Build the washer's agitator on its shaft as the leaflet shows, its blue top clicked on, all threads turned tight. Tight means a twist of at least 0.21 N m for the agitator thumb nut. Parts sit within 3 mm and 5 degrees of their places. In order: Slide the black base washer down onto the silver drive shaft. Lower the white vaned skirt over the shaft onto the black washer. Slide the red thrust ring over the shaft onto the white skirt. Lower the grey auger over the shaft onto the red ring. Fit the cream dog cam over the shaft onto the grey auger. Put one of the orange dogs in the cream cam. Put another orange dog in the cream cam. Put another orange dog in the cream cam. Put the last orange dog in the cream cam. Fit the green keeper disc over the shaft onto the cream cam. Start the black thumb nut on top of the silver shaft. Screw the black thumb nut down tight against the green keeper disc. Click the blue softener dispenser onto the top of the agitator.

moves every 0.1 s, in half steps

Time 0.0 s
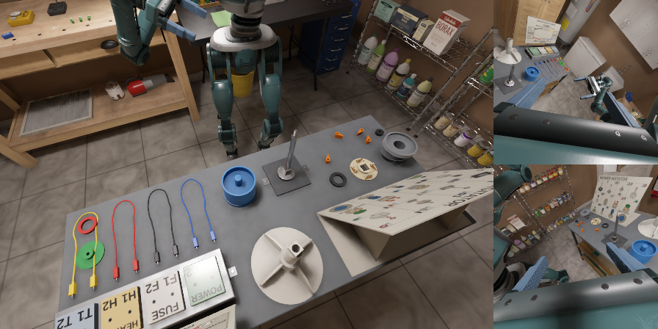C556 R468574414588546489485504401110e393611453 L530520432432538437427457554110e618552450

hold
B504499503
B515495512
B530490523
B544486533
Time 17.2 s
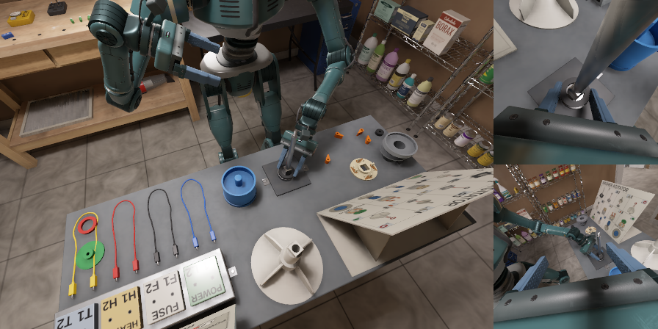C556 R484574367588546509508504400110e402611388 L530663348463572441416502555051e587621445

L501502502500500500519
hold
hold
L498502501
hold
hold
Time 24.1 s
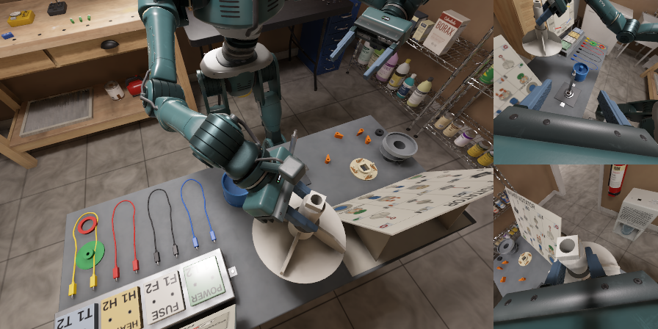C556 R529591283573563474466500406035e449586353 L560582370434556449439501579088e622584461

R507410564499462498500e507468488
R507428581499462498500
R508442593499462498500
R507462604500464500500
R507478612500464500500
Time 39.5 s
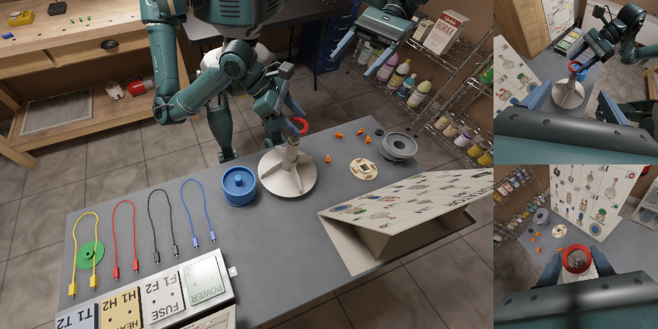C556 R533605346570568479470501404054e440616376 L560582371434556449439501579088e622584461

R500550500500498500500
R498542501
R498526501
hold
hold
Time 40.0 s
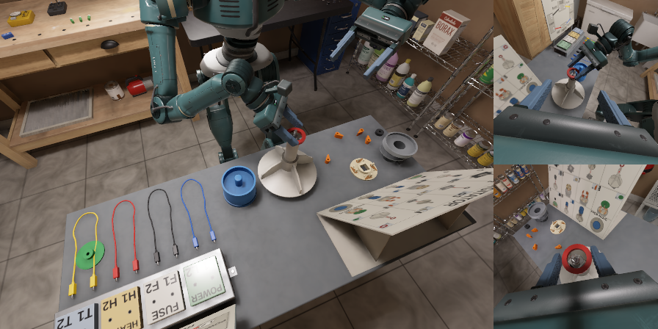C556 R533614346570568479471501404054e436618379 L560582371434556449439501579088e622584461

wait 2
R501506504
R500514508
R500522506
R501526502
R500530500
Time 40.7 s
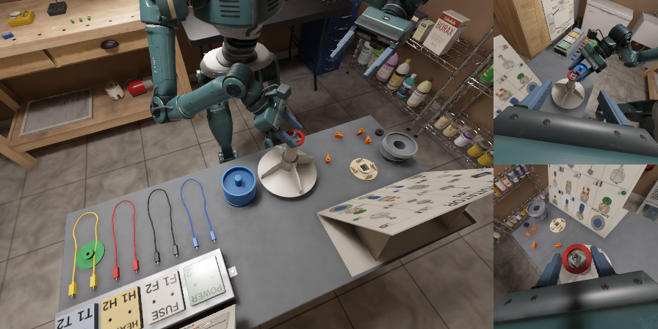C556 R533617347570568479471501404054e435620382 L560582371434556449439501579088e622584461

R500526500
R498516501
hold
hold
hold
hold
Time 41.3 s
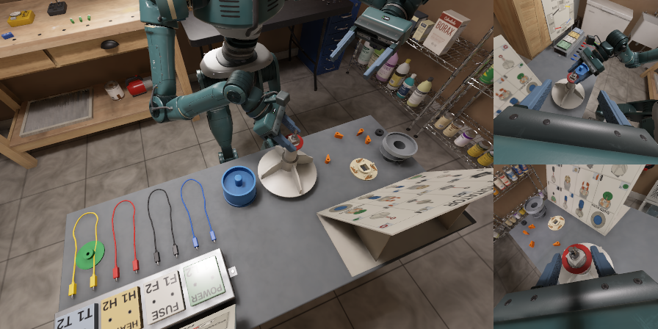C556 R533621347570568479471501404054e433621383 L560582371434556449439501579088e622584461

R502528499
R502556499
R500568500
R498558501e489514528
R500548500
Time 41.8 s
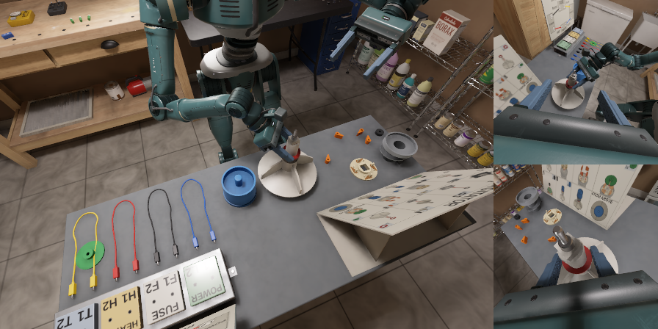C556 R533634347570568480471501404054e431623388 L560582371434556449439501579088e622584461

R500536500
R500520500
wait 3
R500502500
hold
hold
R500502500500500500515
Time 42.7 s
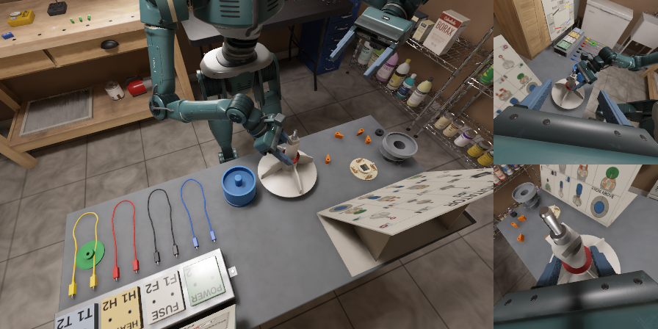C556 R533638347570568479471500404054e430624390 L560582371434556449439501579088e622584461

hold
hold
hold
hold
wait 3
R481482505 L522522498502492499504
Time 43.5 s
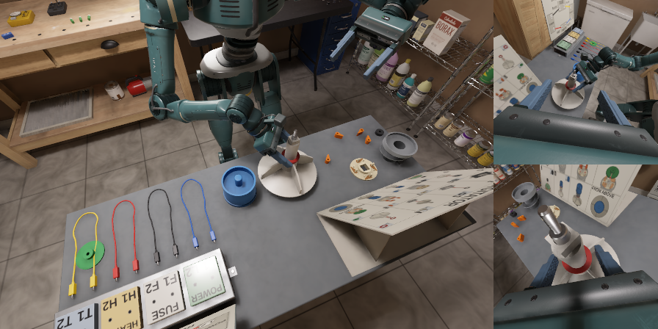C556 R533638347570568479471501404069e430624390 L560582371434556449439501579088e622584461

R463464510 L545546498506482498508
R452452513 L565564497507474496500
R450450513500498500503 L576572496507470496503
R449444510499496498500 L581576495505468497500
R449434503499492496504 L582574497507466496500
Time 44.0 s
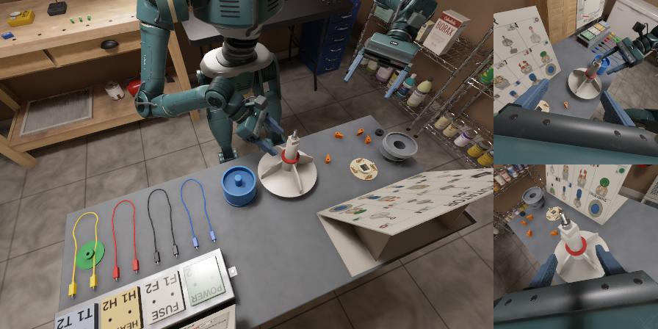C556 R520625351571567480473501404076e420621389 L579600370450560438421498562099e623580475

R449422497498486494500 L584570496507466496500
R448414493500482492504 L586572498507468496504
R448412493499482490500e460462474 L586570498507468496500
R448410491499482490504e463464477 L587570499507468496503
R448410491497480490500e467462476 L589568499508468498500
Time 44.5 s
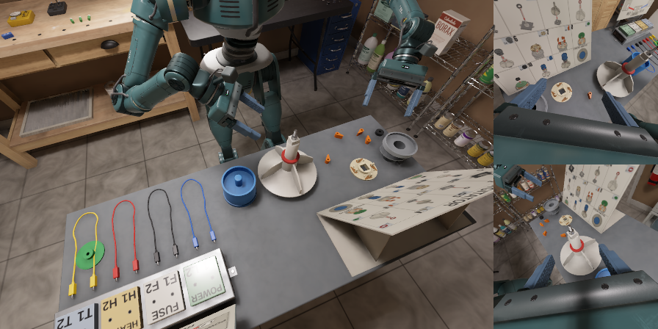C556 R506602349578561491488501401084e409612383 L601619369471566430407498536106e623575482

R448412491497482490500e471460477 L589568499508468498500
R453420494500484492500e476466481 L587568499507468496500
R459430494500486494504 L585568502507468496503
R470446496500488494500 L579560502507472496500
R479462497499490496500 L568552500505476497500
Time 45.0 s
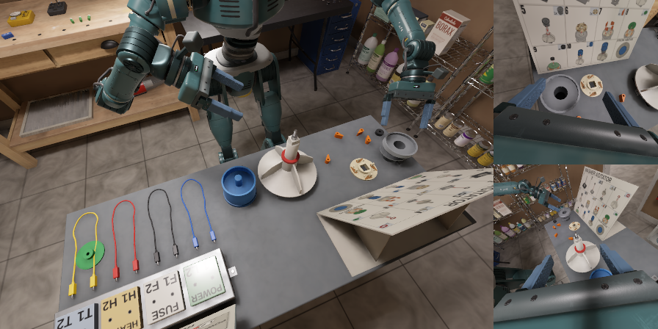C556 R496584347583556501501500400088e403603378 L623635370492571430401499511109e621580481

R487480499 L552538501503480497500
L537528500504486499500
L519514501502492499500
L508506500
L500500500
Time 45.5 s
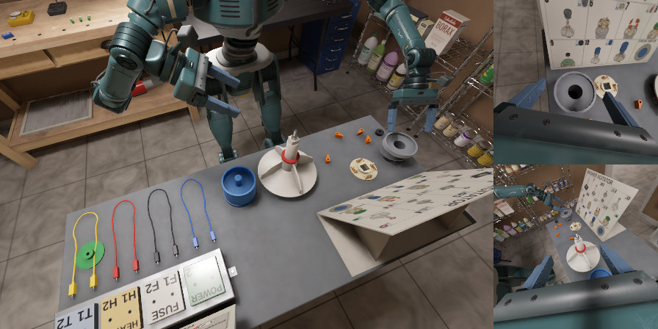C556 R495582347583556502503500400088e402602377 L629640370499572431400500502109e620584480

hold
hold
hold
L495524495
L489548490
L491558488
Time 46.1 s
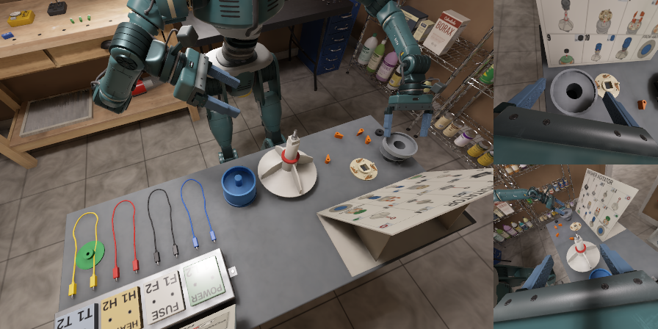C556 R495582347583556502503500400088e402602377 L628647368499572431400500502109e619587479

L496550486502500499500
L498544486
L498538486
L500524492
hold
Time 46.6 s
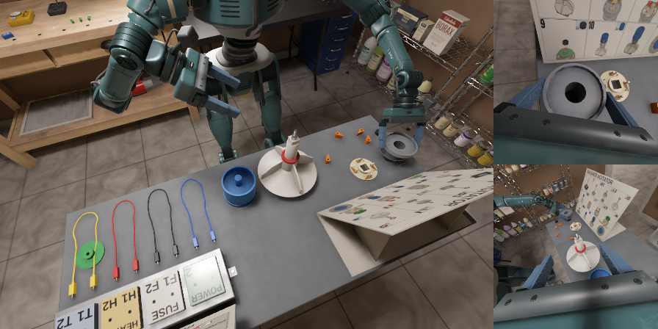C556 R495582347583556502503500400088e402602377 L627656365499573431400500502109e616595474

L500500500
L498500501500500500489
hold
L500500500
hold
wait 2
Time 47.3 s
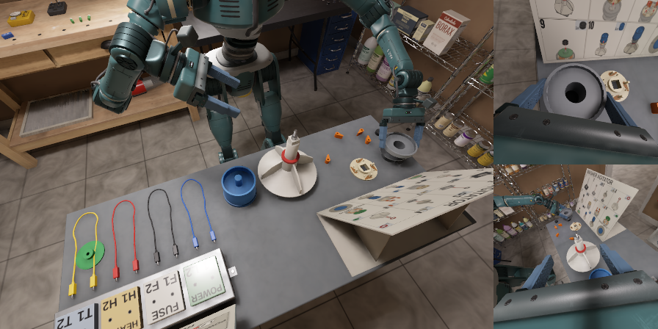C556 R495582347583556502503500400088e402602377 L627656365499573431400500502104e616595474

L494472500500502500500
L482444496500504500500
L458424491498508501500
L432422487500512500500
L417422485500514500500
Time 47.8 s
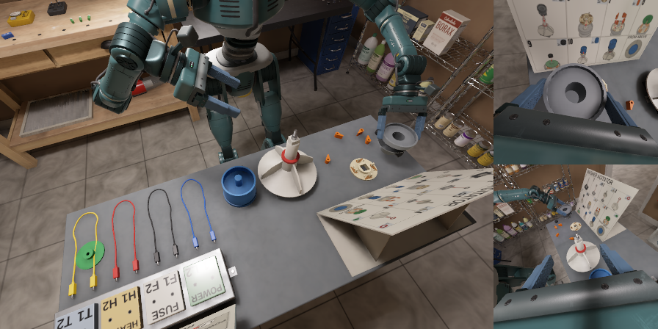C556 R495582347583556502503500400088e402602377 L617640364495573432400500508104e618590475

L415422484500516500500
L413424484499516502500
L413424484499516502500
L411426485500516500500
L412424482500516500500
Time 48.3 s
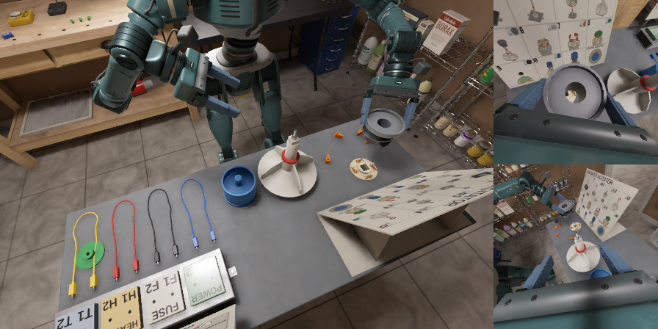C556 R495582347583556502503500400088e402602377 L594621359485573433402500522104e619589470

L412424482500516500500
L413426484500516500500
L413426486498516501500
L413426484498516501500
L411428485501516502500
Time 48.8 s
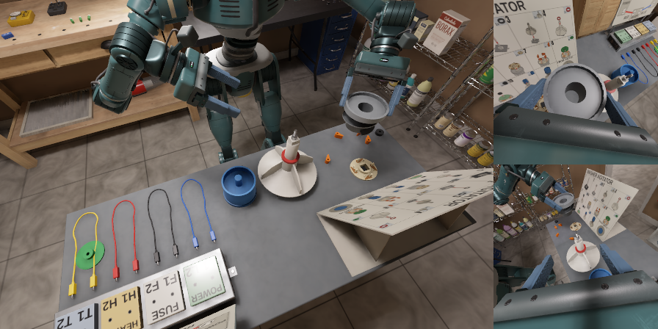C556 R495582347583556502503500400088e402602377 L572601355476572435406500535104e618592453

L407432484501516502500
L400440483500516500500
L398452482500516500500
L393472481500518500500
L393494481500516500500
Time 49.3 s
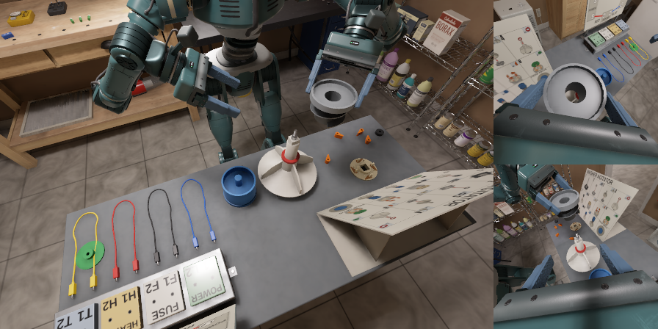C556 R495582347583556502503500400088e402602377 L545589350466572440413500548104e610591429

L400512483498514501500
L415524485499512502500
L445538490501508502500
L474546495500504500500
L491546498
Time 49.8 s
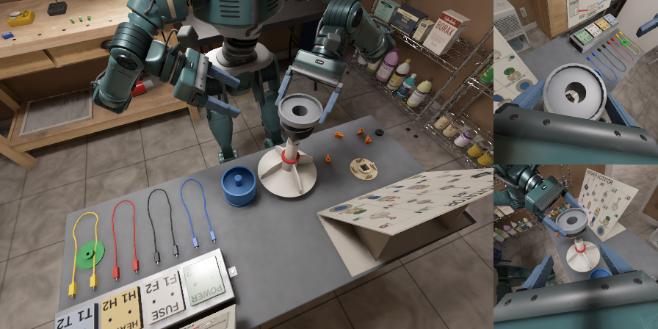C556 R495582347583556502503500400088e402602377 L530598347462572442416500555104e600595420

L498540501
L500524500
hold
hold
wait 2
L504508499
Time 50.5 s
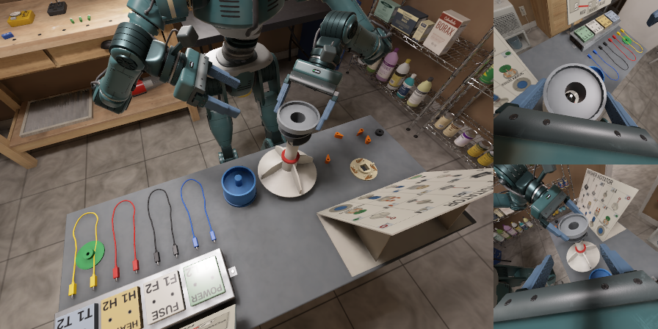C556 R495582347583556502503500400088e402602377 L530602347462572442416500555104e600598423

L507516496
L505524497
L502526499
L500528500
L500526500
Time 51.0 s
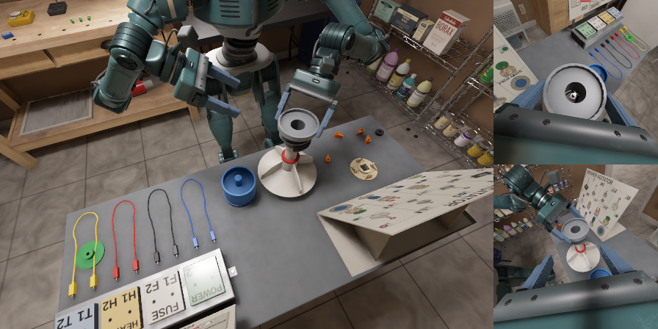C556 R495582347583556502503500400088e402602377 L530609347462572442416500555104e600600426

L500516500
hold
hold
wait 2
L500526500
L500550500
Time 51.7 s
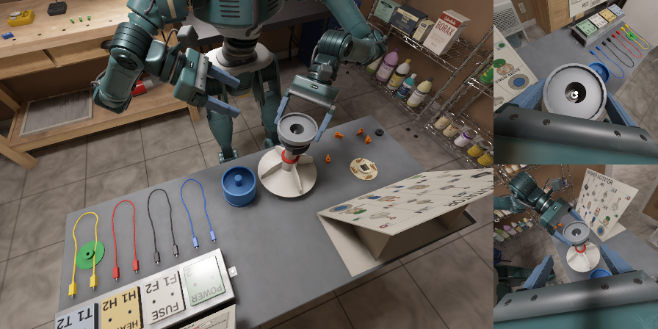C556 R495582347583556502503500400088e402602377 L530614347462572442417500555104e600602427

L500560500
L502550499
L502542499
L502532499
L500518500
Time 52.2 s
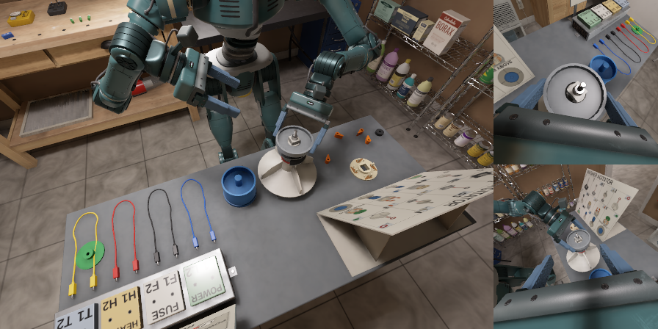C556 R495582347583556502503500400088e402602377 L530624347461572442417499555104e599606432

hold
hold
L502502499
hold
hold
L500502500500500500510
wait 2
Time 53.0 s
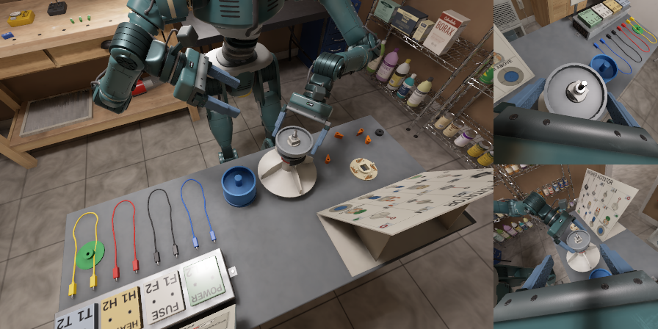C556 R495582347583556502503500400088e402602377 L530625347461572442417500555110e599606433

hold
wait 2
L510480514
L521462532
R500500500 L530450542
L532454543500500500494
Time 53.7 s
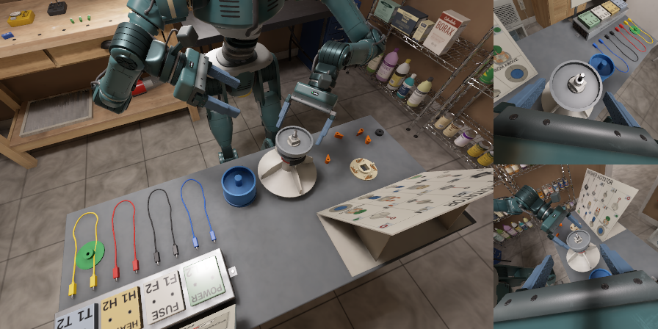C556 R495582347583556502503500400088e402602377 L534619352461572442417500555110e604604436

L548474533500498500500
L566502524500498500486
L582530511500498500500
L589548501500498500492
L592558496502498499500
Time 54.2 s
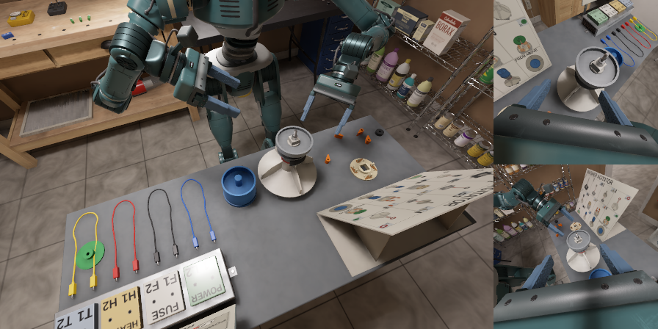C556 R495582347583556502503500400088e402602377 L549619358462572441416500554091e613598450

L592560496502496499491
L592558496
L590558496500496500491
L590558496
L590558496499496498492
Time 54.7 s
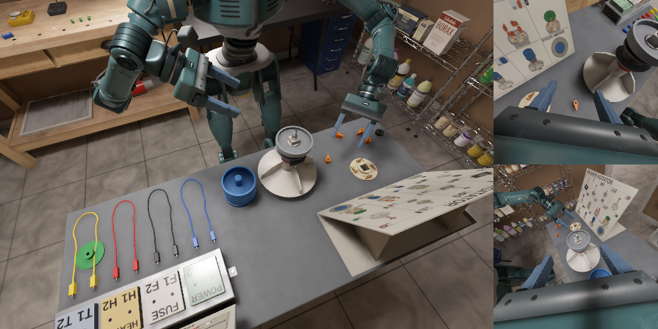C556 R495582347583556502503500400088e402602377 L575637357464572441414499552070e617595460

L592558496
L588558497500498500493
L580552497500498500500
L570544498
L553536498499498498497
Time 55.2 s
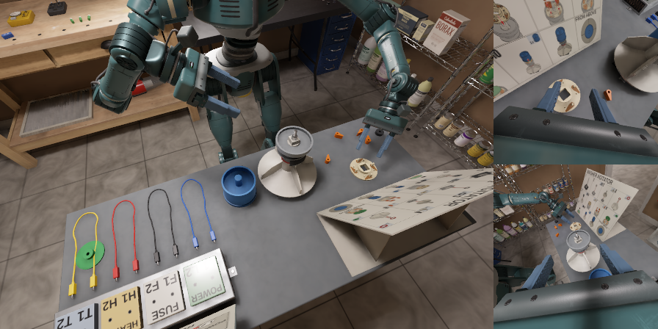C556 R495582347583556502503500400088e402602377 L597651356465573441413499550055e616595462

L539526500
L520514499500498500500
hold
hold
hold
hold
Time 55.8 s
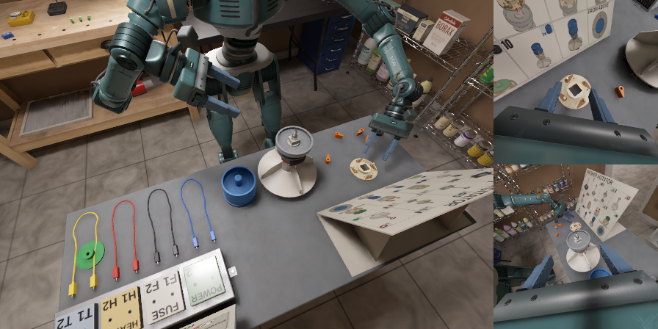C556 R495582347583556502503500400088e402602377 L602654356466573440413500549052e615597461

L493520496501502498500
L485540492
L484548488
L488544487
L491538488
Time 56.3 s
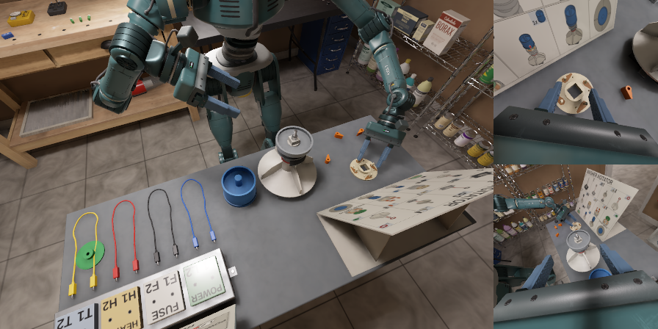C556 R495582347583556502503500400088e402602377 L600663353466573441413500550052e612601457

L493532489
L496518493
hold
hold
L501500502
L501500502500502500485
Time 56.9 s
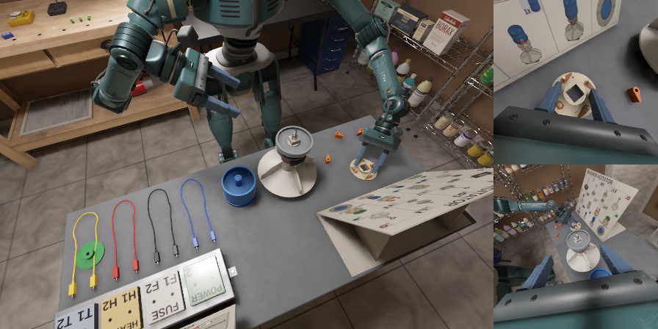C556 R495582347583556502503500400088e402602377 L599667352466573441413500550052e610603455

hold
L500500500500500500500
hold
hold
L500500500500500500494
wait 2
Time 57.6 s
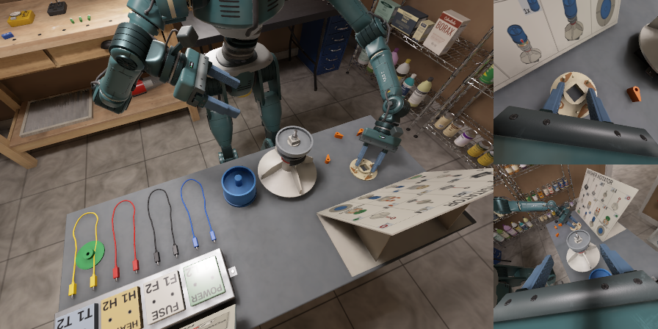C556 R495582347583556502503500400088e402602377 L599667352466573441414500550043e610603455

L496472499
L487442499
L468416498
L449410497
L441406495
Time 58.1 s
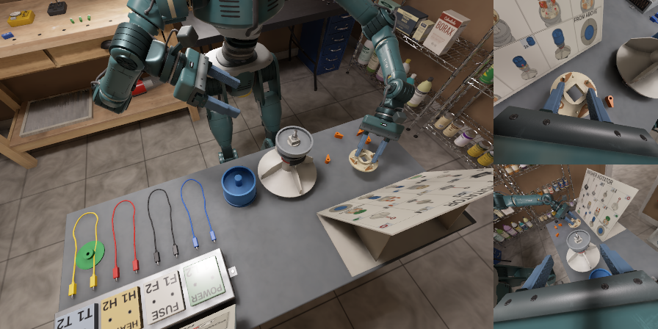C556 R495582347583556502503500400088e402602377 L593652352466573441413501550043e615597457

L436406494
L434404495
L435406497
L437406496
L436406494500502500500
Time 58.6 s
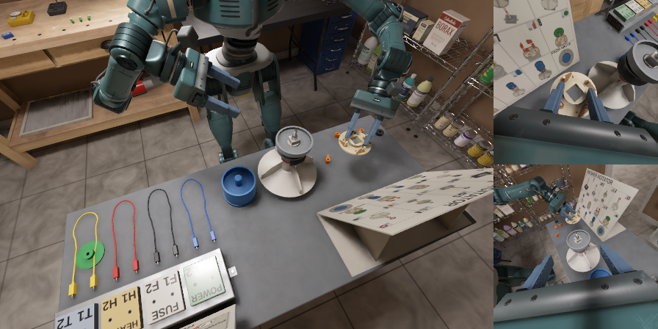C556 R495582347583556502503500400088e402602377 L576627350467573441413501550043e617592454

L434404495
L433406497
L433408497
L431410496
L424416494
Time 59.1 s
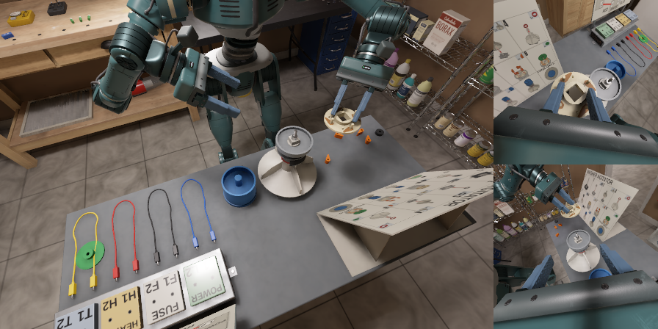C556 R495582347583556502503500400088e402602377 L557601349466573441413501550043e616589440

L415430494502502499500
L407468494
L405506492
L417544493
L436562494
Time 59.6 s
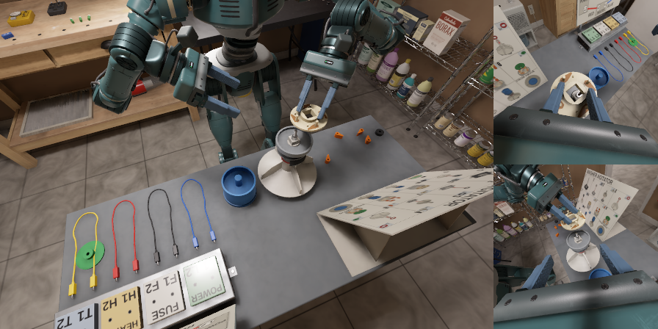C556 R495582347583556502503500400088e402602377 L535599347466574441414501551043e606590423

L460566496
L479558499
L492552500
L498542501
L502524499
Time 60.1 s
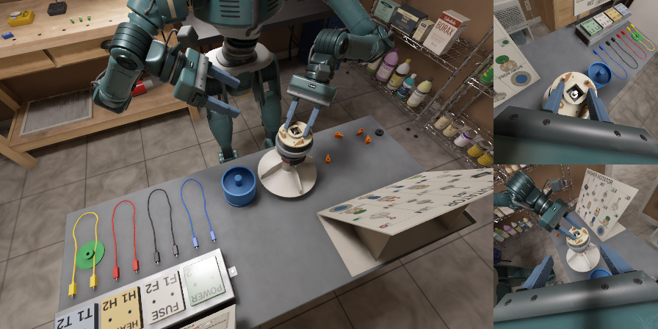C556 R495582347583556502503500400088e402602377 L530613347466573441414501551043e602598425

L502510499
hold
hold
hold
L499506502
L499514502499498502500
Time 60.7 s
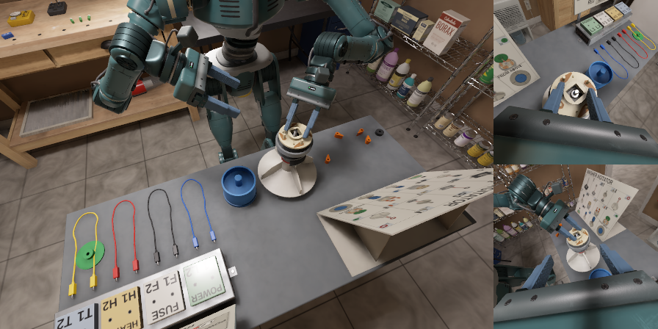C556 R495582347583556502503500400088e402602377 L530614347466573441414501551043e602598426

L501522502
L500522500
L500522500
L500520500
L502512499
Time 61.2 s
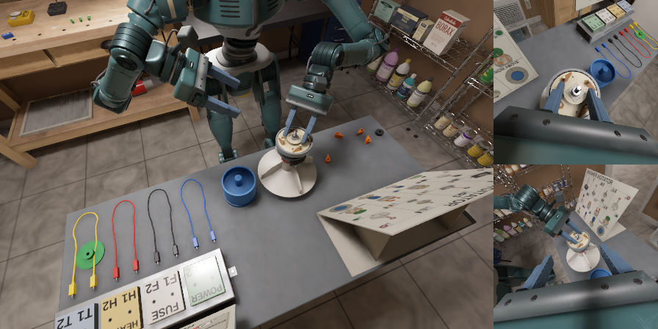C556 R495582347583556502503500400088e402602377 L530620347465573440414500550043e602601429

hold
hold
L500502500
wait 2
L500504500502500499510
L500504500502500499506
L500502500500500500500
hold
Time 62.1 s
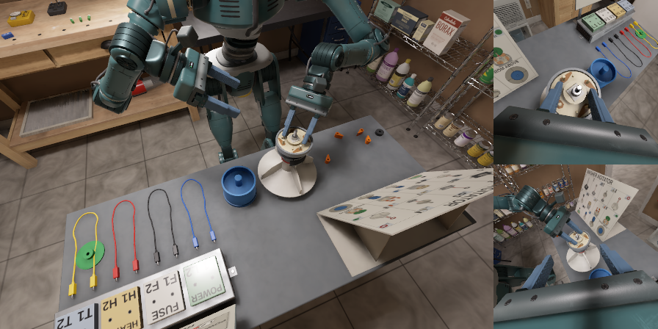C556 R495582347583556502503500400088e402602377 L530620347466573441414500550049e602601429

hold
hold
L510480516
L521460532
L534450541
L546460539500496500497
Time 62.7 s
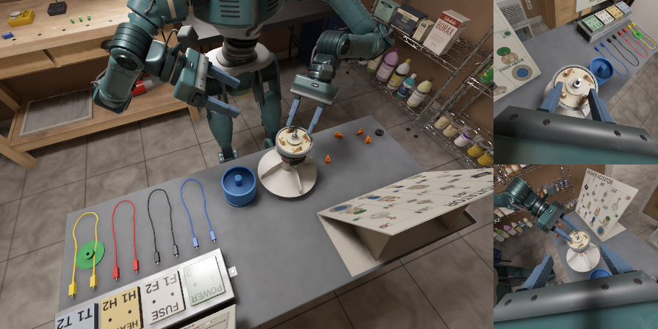C556 R495582347583556502503500400088e402602377 L533615352466573441413500550049e606598432

L572484528500492500500
L595512516502486499495
L607528506502484499500
L609532504502484499496
L606536509500484500500
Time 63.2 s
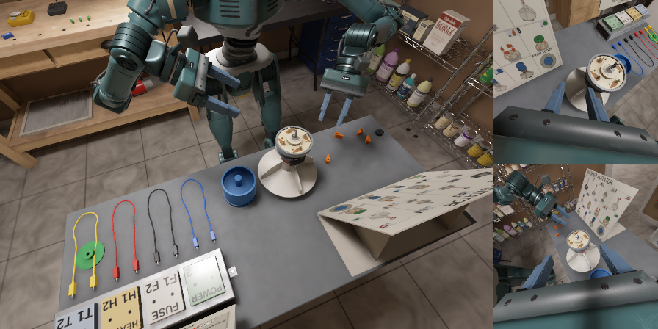C556 R495582347583556502503500400088e402602377 L558616357473574438408500540039e617592449

L606542517500482500500
L602548526502482499500
L596552532502482499497
L591558540502482499500
L587562545502482499500
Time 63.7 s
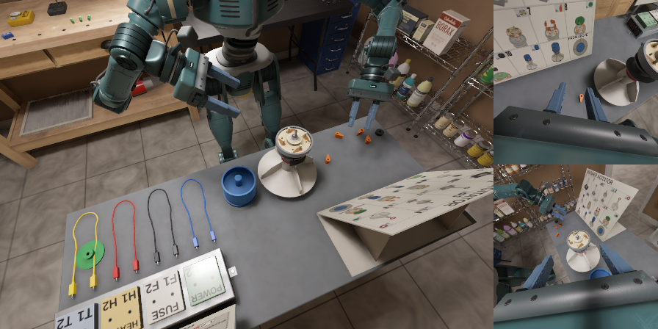C556 R495582347583556502503500400088e402602377 L584629364483575436403499525036e622584469

L579564549499482498500
L577566554499482498500
L569566558502482499500
L570566560502482499497
L560562554502484499500
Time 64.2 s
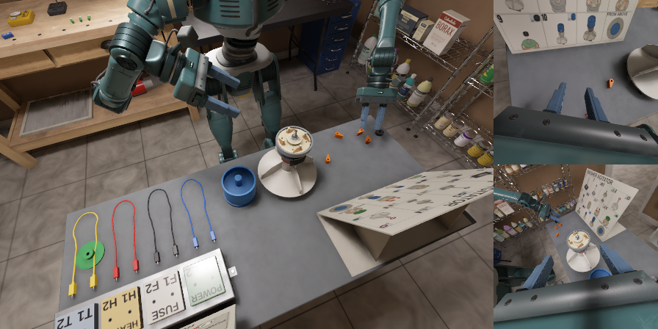C556 R495582347583556502503500400088e402602377 L603646379494575434400500510035e623575482

L554556548502488499500
L541542537502490499500e501484512
L530530527500492500500
L516514512
L505506505
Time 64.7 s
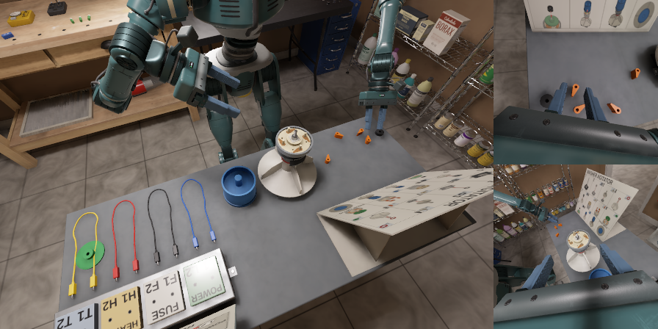C556 R495582347583556502503500400088e402602377 L612655387499575434400500502033e623572485

hold
hold
hold
L495516491502504499500
L491532482502508499500
L492538479500508500500
